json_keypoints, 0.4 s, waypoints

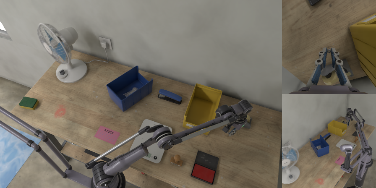R 468 -476 64, 0 0 -100, 47 88 0, 13. Camera -204 -298 1156, 53 26 -81, 39 -92 -3
{"arm": {"points": [468.0, -476.6, 183.5, 459.7, -491.0, 63.5, 475.5, -461.7, 63.5]}}

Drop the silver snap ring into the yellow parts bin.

{"arm": {"points": [470.2, -451.7, 253.9, 472.5, -466.6, 134.4, 482.1, -448.7, 134.1]}}
